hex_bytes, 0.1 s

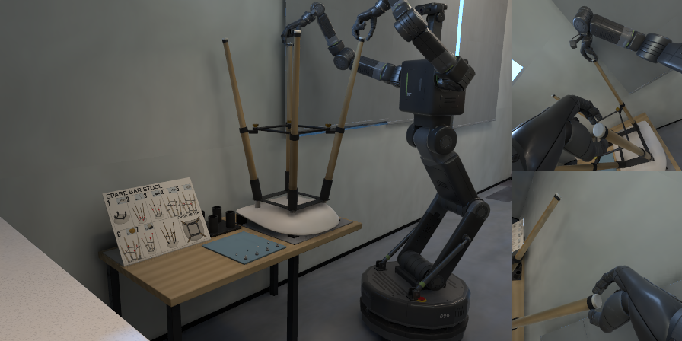R 184 -174 2426, -18 98 10, -98 -18 2, 31, tips 10 24 123, 19 68 125, 7 73 126, -10 42 57, -22 41 51. L 492 -179 2103, -18 98 7, 78 19 -60, 35, tips 15 -22 125, 24 -72 126, 6 -72 125, -10 -40 66, -22 -39 59. Base. Camera 1266, 0 21 98, 100 0 0

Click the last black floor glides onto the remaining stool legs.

800800800800800800A008008008008008008008008008008018057F1800800800800800800800800800A2C800800800800800800800800800800800800800800800800800800
